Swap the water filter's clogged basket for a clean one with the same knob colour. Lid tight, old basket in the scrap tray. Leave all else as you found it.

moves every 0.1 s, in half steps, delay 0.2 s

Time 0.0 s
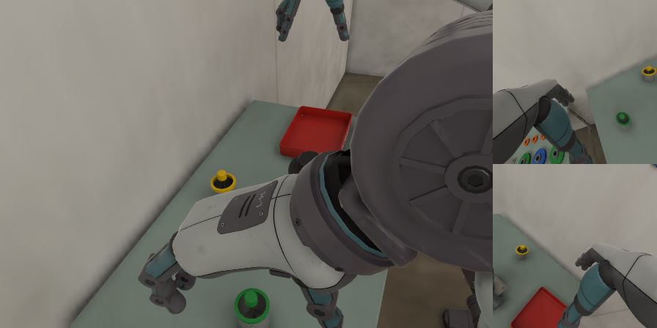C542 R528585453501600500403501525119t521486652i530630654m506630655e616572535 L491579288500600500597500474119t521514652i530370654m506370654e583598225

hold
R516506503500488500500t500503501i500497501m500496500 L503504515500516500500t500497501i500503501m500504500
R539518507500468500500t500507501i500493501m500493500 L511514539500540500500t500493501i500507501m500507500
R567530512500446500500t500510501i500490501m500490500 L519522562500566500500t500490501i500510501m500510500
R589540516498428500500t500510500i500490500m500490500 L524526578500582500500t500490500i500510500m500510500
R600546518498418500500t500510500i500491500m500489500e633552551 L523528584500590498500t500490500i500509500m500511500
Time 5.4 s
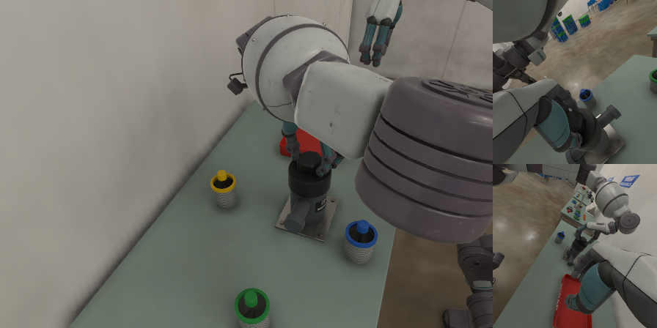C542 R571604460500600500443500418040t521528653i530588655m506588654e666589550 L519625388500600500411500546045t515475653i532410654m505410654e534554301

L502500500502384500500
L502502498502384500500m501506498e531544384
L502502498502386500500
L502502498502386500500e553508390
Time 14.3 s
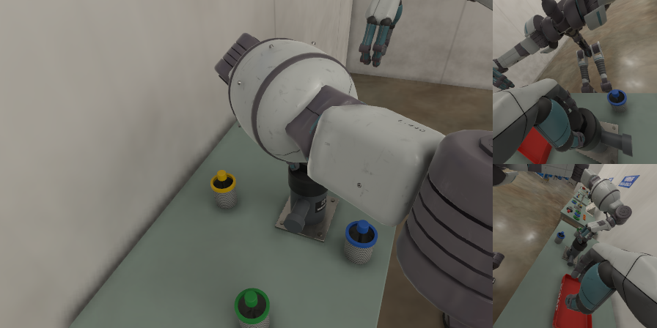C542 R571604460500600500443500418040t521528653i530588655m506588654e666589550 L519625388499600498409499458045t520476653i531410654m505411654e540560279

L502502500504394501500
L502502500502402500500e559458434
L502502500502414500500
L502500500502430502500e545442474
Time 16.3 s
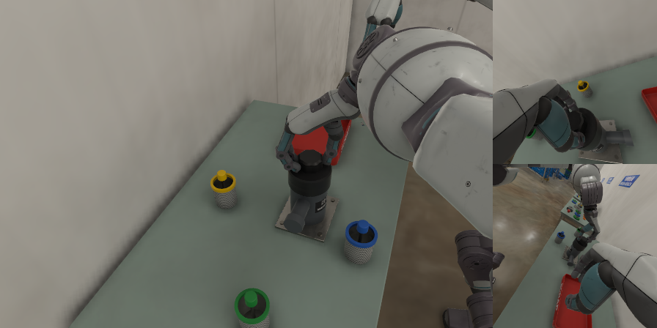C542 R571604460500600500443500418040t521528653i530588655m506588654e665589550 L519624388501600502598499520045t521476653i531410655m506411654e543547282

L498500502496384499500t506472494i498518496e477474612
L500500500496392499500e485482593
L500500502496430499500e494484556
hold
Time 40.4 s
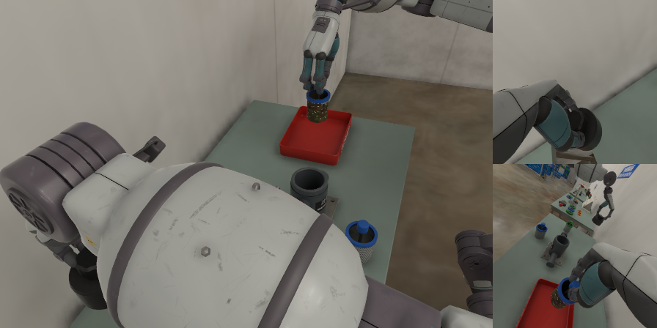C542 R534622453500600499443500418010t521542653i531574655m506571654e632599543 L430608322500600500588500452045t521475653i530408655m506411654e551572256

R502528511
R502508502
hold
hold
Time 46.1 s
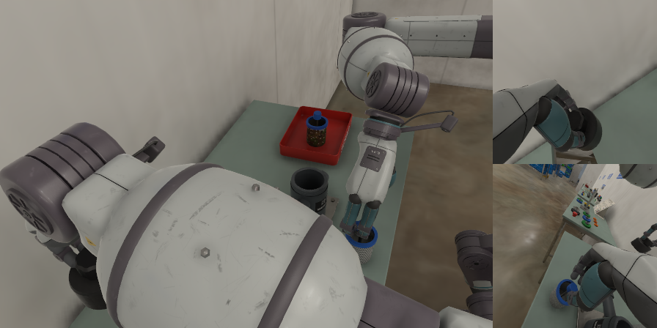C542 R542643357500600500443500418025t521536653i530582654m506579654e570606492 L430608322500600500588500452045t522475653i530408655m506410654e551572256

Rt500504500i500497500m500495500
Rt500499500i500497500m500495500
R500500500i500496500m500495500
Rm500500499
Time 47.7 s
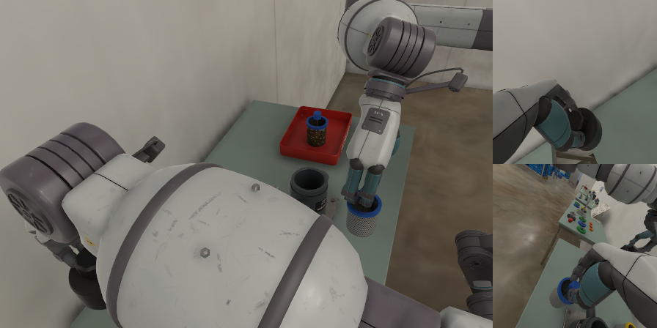C542 R539615362499600500443500418011t522541652i530574654m506569654e570589494 L430608322500600500588500452045t522475653i530408655m506410654e551572256

R441476581t502524492i499483494m500491496
R437496586
R440506583
R452508564
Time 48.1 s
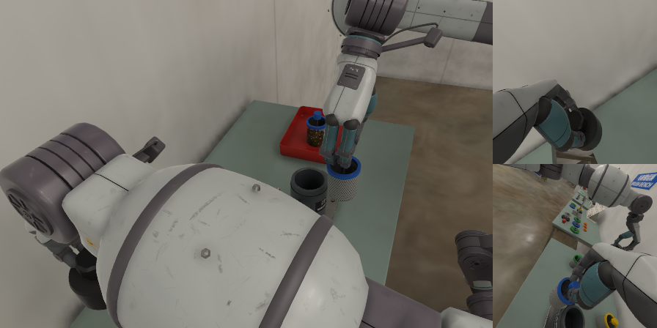C542 R529608375500600500443500418011t522541653i530574654m506569654e576588502 L430608322500600500588500452045t522475653i530408655m506410654e551572256

R468508543
R484506519
R495502507
hold
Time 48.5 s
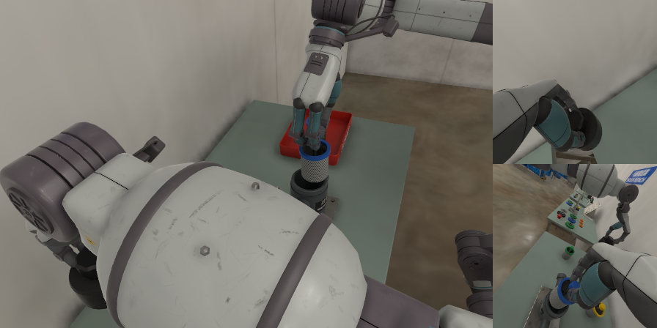C542 R520610387500600500443500418011t522541653i530574654m505569654e580591507 L430608322500600500588500452045t522475653i530408655m506410654e551572256

hold
hold
R500516502497500504500e507506507
R499534504497500506500
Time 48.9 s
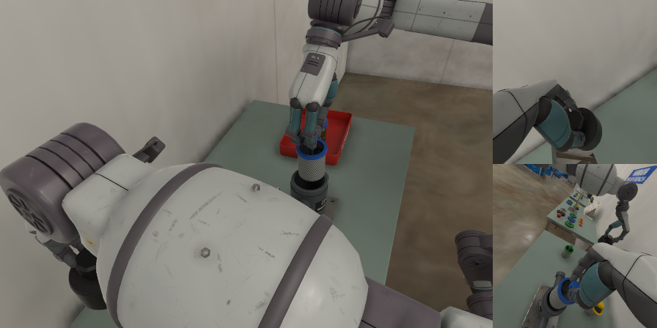C542 R520610387500600500443500418010t522541653i530574654m505569654e580591507 L430608322500600500588500452045t522475653i530408655m506410654e551572256

R499548504497500506500
R500552500
R500554500
R500552500
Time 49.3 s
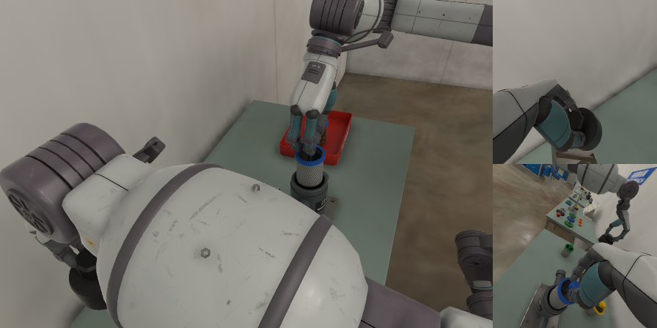C542 R519617388497600498443497418010t522541653i530574654m505569654e582597509 L430608322500600500588500452045t522475653i530408655m506410654e551572256

R502544500
R502534500e505512505
R500520500
hold
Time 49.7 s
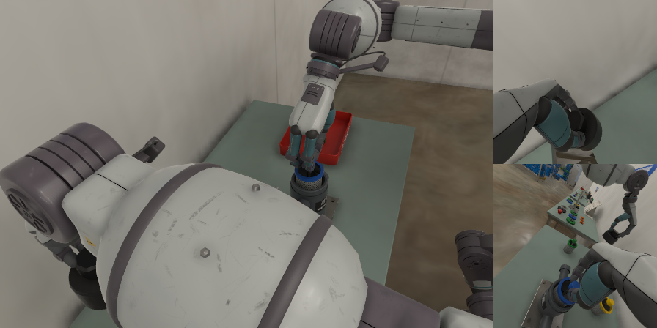C542 R519628388497600498443497418010t522541653i530574654m505569654e583602510 L430608322500600500588500452045t522475653i530408655m506410654e551572256

hold
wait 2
R502502498
R502504498
R502510498
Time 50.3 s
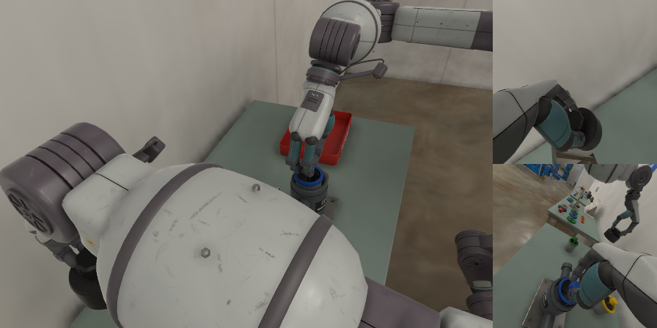C542 R519630388497600498443497418010t522541653i530574654m505569654e583602510 L430608322500600500588500452045t522475653i530408655m506410654e551572256

R502514500
R500518500
R500514500
R500512500
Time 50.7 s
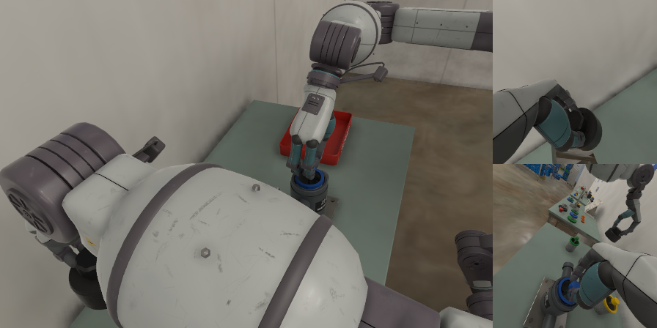C542 R520632387497600498443497418010t522541653i530574654m505569654e584604510 L430608322500600500588500452045t522475653i530408655m506410654e551572256

R502508500
hold
hold
hold
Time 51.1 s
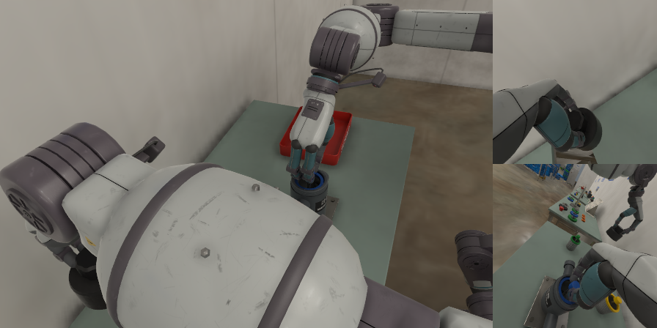C542 R520634387497600498443497418010t522541653i530574654m505569654e584605511 L430608322500600500588500452045t522475653i530408655m506410654e551572256

Rt501512496i500491497m501496498 L518500513500494500500
Rt500499500i500499500m500499500 L538500527500486500500
R500498500i500501500m500501500 L561500544500478500500
R500492500 L577500557500472500500e525484474
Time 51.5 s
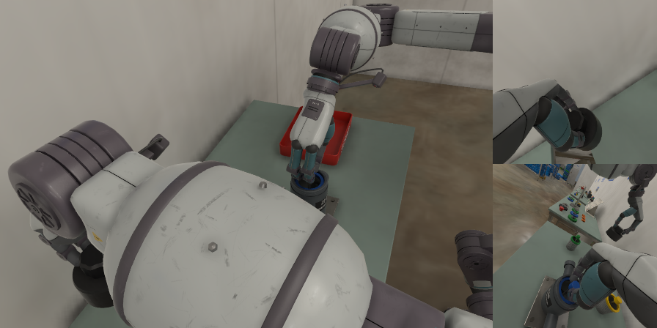C542 R520634387497600498443497418012t522539653i530574654m506569654e584605511 L433609325500600500590500457045t522475653i530408655m506410654e553572254

R500472500t500501500i500501500m500501500 L586504565500468500500e522480480
R504448503t500500499i500501500m500501500 L587500567500466500500e514478490
R513428517500500498500t500496500i500505500m500505500 L588504563500466498500t503473494e507484497
R524422533t500492500i500508500m500512500 L588502563500466498500e499484506
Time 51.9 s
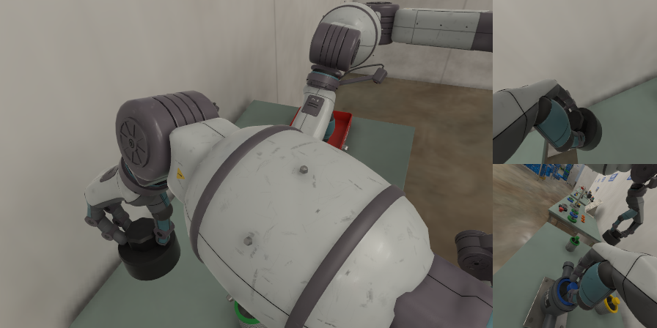C542 R520627388497600498444497418015t522539652i530577654m505571654e583602510 L452609339499600500598501481045t522475653i530408655m506410654e557568249

R540436558t500489501i500511500m500514500 L588502565500466498500e493478515
R553454577t500489500i500511500m500515500 L587500569500466498500
R561470588500500498500t500490500i500510500m500512500 L587502569498466498500
R565480591t500495500i500505500e585488568 L587502569498466498500
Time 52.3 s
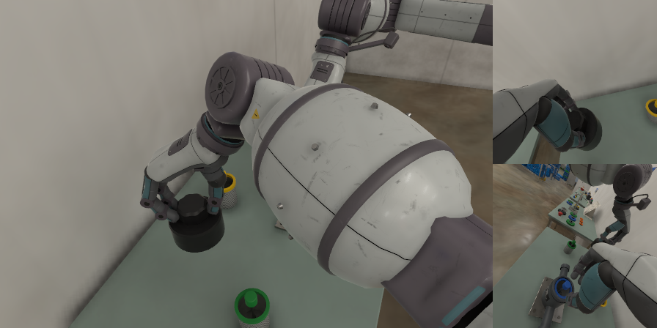C542 R527616398497600498443497418039t521528653i530588654m505586654e591596519 L468610350499600501600501502045t522475653i530408655m506411654e556564251

R565486589e590492565 L588502565498466498500
R565486589503500496500e594494564 L588502565498468498500
R565486589 L587504567498468498500
R565484591 L587504567498466498500e464466573
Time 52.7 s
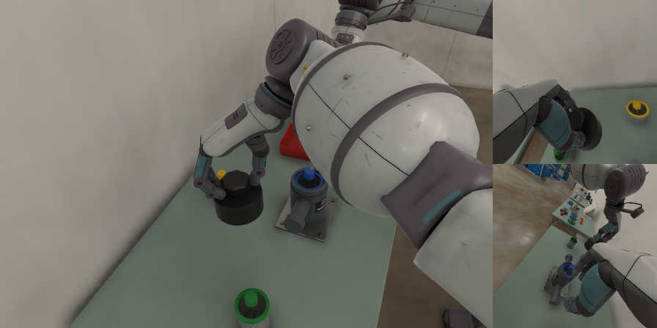C542 R540612417498600499443498418051t521523653i530593655m505593654e609594532 L486611363499600500597501526045t522475653i530408655m506411654e551559260

R565486591 L587504567498466498500e464462583
R565486591 L589500569498466498500e463466589
R565486591501500496500 L587500567498466498500e465470593
R565486591 L582502564498468498500e469474594
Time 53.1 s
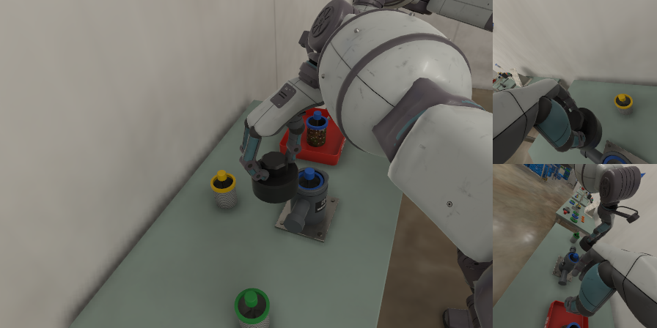C542 R554608435498600499443498418051t521523653i530593655m505593654e632593543 L505612377499600500588501548045t522475653i530408655m506411654e544553276

R563486591 L564502550498474498500e477478579
R560486584 L546502537499482496500e489472559
R549488568 L525500519e498476532
R534492547
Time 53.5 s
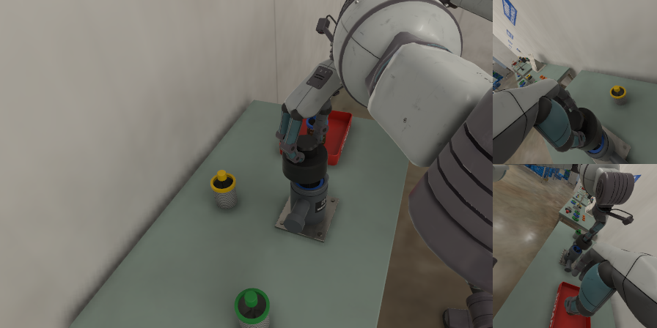C542 R567605454499600499443499418051t521523653i530593655m505593654e656592549 L518612387499600500577501564045t522475653i530408655m506411654e539548291

R516498523
hold
R498500502
hold
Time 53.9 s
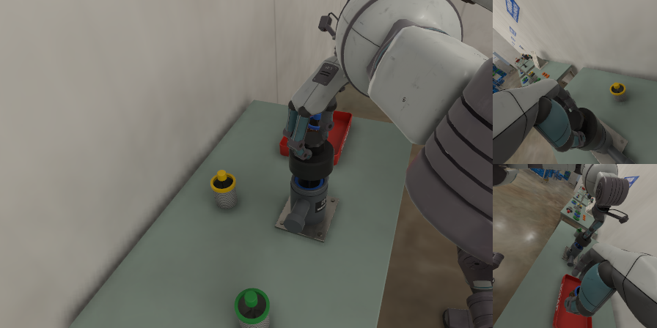C542 R571604460500600500443499418051t521523653i530593655m505593654e665591550 L520613388500600500576500565045t522475653i530408655m506411654e539546293

hold
hold
hold
hold
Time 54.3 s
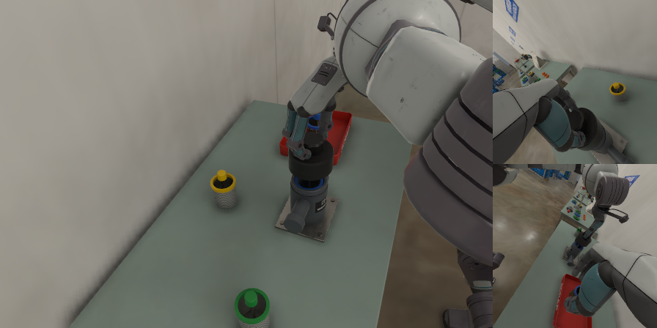C542 R571604460500600500443500418051t521523653i530593655m505593654e665591550 L520612388500600500576500565045t522475653i530408655m506411654e539546293

R502500500
hold
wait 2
L500520500
L500540500
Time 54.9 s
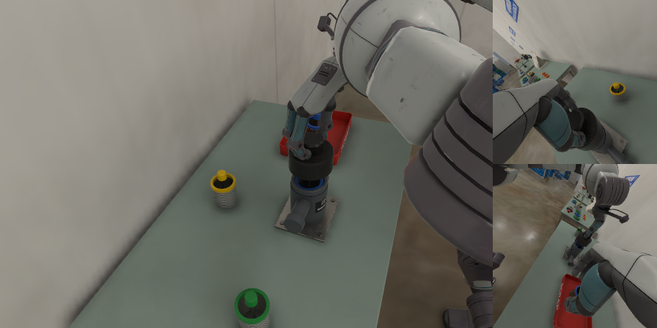C542 R572604460500600500443500418051t521523653i530593655m505593654e665591550 L520612388500600500576500565045t522475653i530408655m506411654e539546293

L498548500
L498540500
R500500500 L500530500e495510503
L502520500
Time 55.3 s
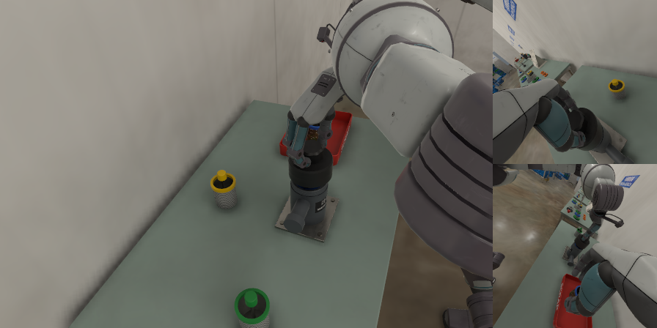C542 R571604460500600500443500418051t521523653i530593655m505593654e665591550 L519620388500600500576500564045t522475653i530408655m506411654e537551293

hold
hold
hold
L500504502500512500500
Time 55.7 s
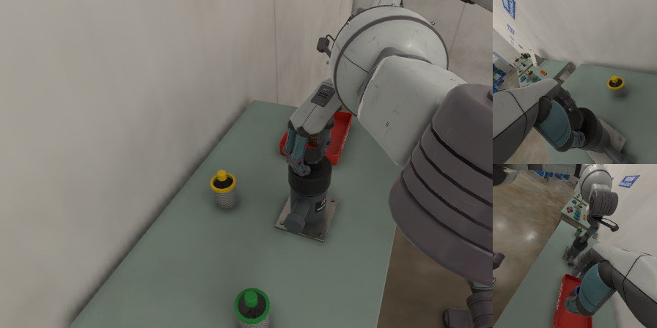C542 R572604460500600500443500418051t521523653i530593655m505593654e665591550 L519623388500600500576500565045t522475653i530408655m506410654e537551294

L500502502500528500500
L500502502500550498500e514506456
L500502502500568498500
L500502502502586498500e531524410
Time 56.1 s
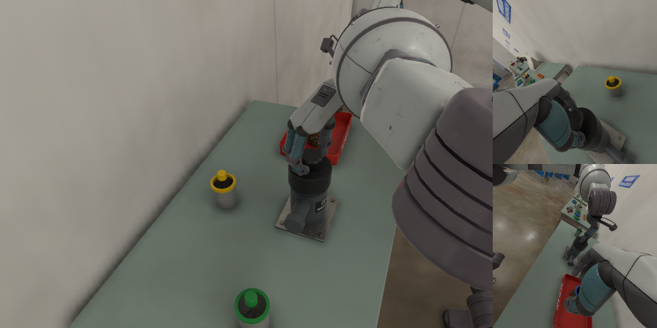C542 R572604460500600500443500418051t521523653i530593655m505593654e665591550 L519623388500600499584501554045t522475653i530408655m506410654e539552289

L500502502502600498500e541534389
L502502502502606498500
L502502502502604498500e548546395
L502502502502594498500
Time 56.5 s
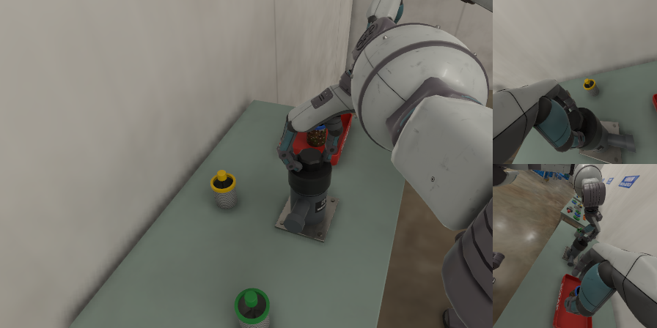C542 R572604460500600500443500418051t521523653i530593655m505593654e665591550 L519623388500600499600500494045t521475653i530408655m506410654e546558269

L502502502503586496500
L502502502503582496500e527536450
L502502502503578496500
L504502503503574496500
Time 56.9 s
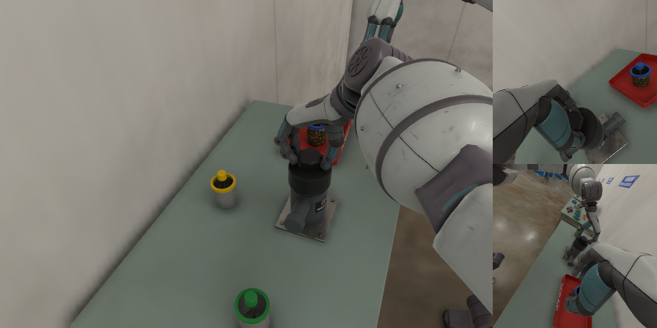C542 R572604460500600500443500418051t521523653i530593655m505593654e665591550 L519623388499600499575500434045t521475653i530409655m506410654e553566255

L503502505501574496500e499520494
L501502504500574498500
L504502503500576498500
L504502503498578498500m500506499
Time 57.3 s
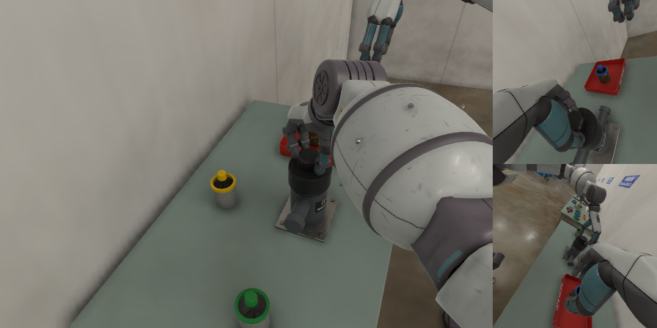C542 R571604460500600500443500418051t521523653i530593655m505593654e665591550 L519623388499600500530500405045t521476653i530409655m506411654e554571253

L504502503498584498500e461528544
L504502503498590498500
L504502503499598496500e447520576
L502502502496604497500
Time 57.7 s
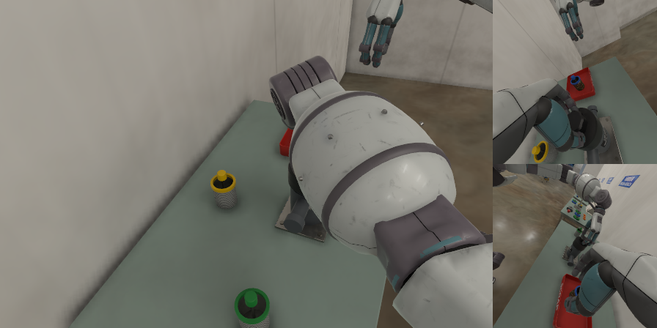C542 R571604460500600500443500418051t521523653i530593655m505593654e665591550 L519623388498600501473500404045t522476653i530409655m506411654e547577260

L502502502496610497500e443514601
L502502502496610497500
L502502502496612499500e454500607
L502502502496612499500
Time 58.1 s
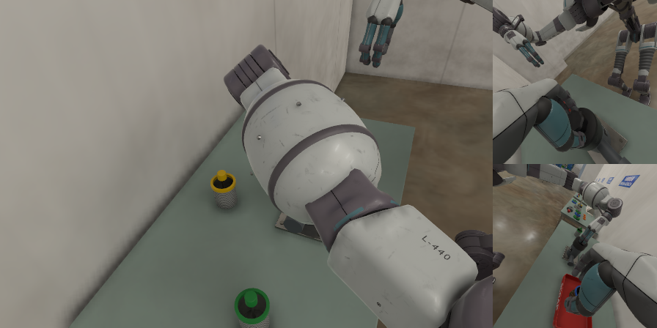C542 R572604460500600500443500418051t521523653i530593655m505593654e665591550 L519623388499600502410500456045t523476653i530409655m506412654e536581279

L502502502496612499500e469472600
L500502502496610501500e484420589
L500500502496610501500e502374580
R500498502500500500500 L500500502496608501500t499473493e513366576
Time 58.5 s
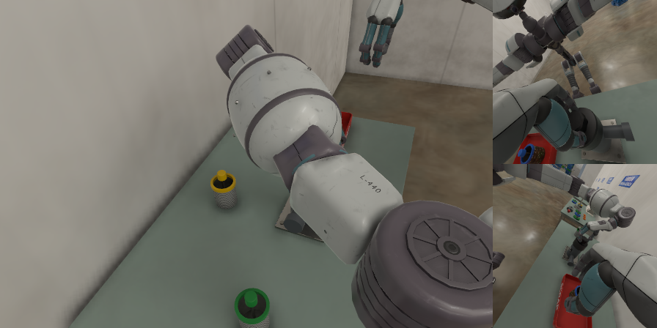C542 R571604460500600500443500418051t521523653i530593655m505593654e665591550 L519624388500600502403500523045t524476653i530409655m506412654e530574297

L500500500496576501500e515402554
hold
hold
hold
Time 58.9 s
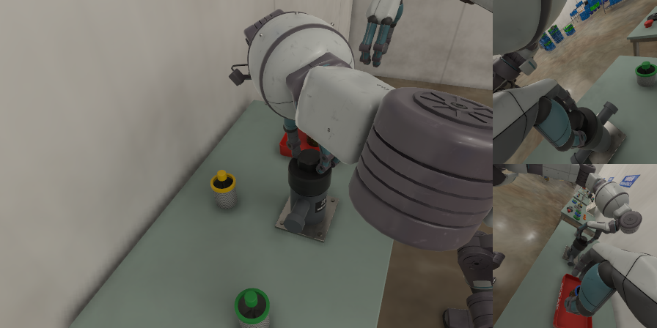C542 R572604461500600500443500418051t521523653i530593655m505593654e665591550 L519624388501600501434500576045t524475653i530408655m506411654e532555307

L500500500500500500500
R502500500
hold
hold
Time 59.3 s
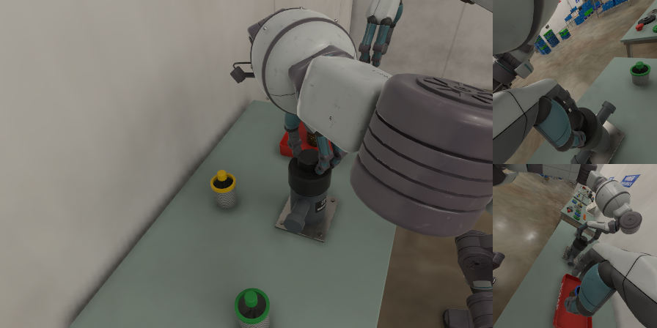C542 R571604460500600500443500418051t521523653i530593655m505593654e665591550 L519624388501600501435500576045t523475653i530408655m506411654e532555307

Lt499474494i499520495m501507498
hold
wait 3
Lt499485497i499511498m501504499
L500500500498498502500t500499500i500501500m500501500
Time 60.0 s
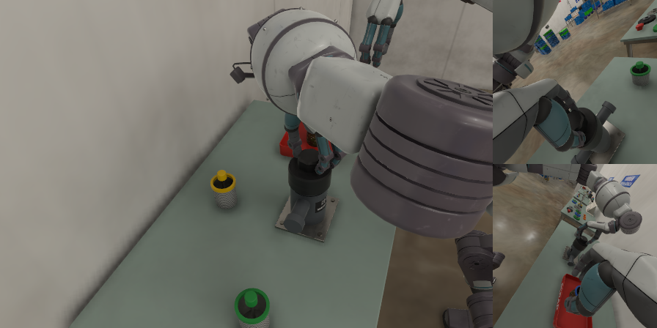C542 R572604460500600500443500418051t521523653i530593655m505593654e665591550 L519624388501600501435500576045t523475653i530408655m506411654e532555307

L500500500498494502500t500501500i500499500m500499500
L500500500500488502500
L500500498500470500500t500500499m500499500
L500498498500450500500t500501500i500499500m500499500e504500480
L498498498500422500500t501504500i500496500m500496500e509498461
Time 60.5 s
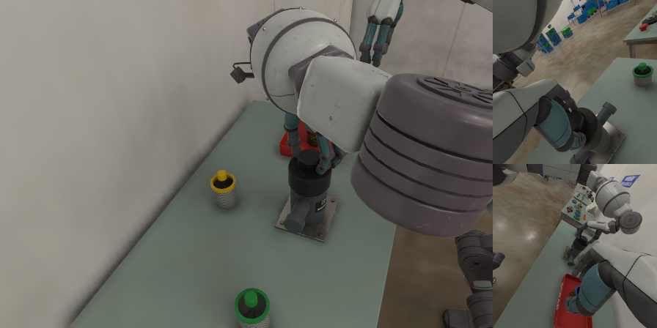C542 R572604460500600500443500418051t521523653i530593655m505593654e665591550 L519624388500600500430500571049t522477653i530406655m506409655e532555306

L500496498500398500500t500505500i500494500m500493500e515498438
L503498496502386500500t500504500i500496500e521502418
L502498498502384500500t499501500i500499500e525522399
L502500498502384500500i500501500
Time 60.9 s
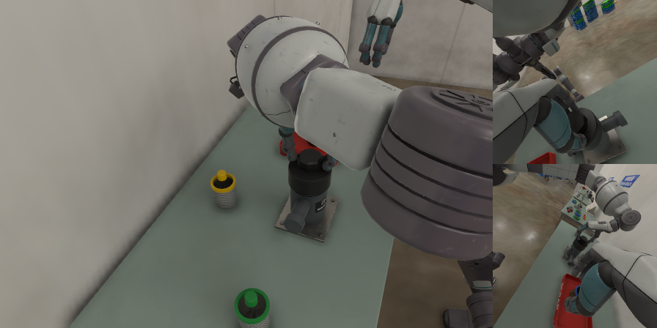C542 R572604460500600500443500418051t521523653i530593655m505593654e665591550 L519623388499600499402500519059t522482653i530402655m506404655e535555295

L500500498502382498500e543512388
L502498500504382501500
L502498500504386501500e561480397
L502498500504394501500
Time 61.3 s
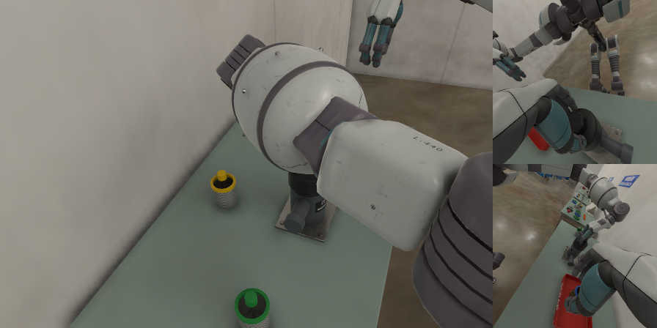C542 R571604460500600500443500418051t521523653i530593655m505593654e665591550 L519623388500600498420499440060t521482653i530402655m506402655e543557274

L502496500504402501500e561454436
L502500502504414501500
L502498502504430503500e547442474
L502498500502442502500
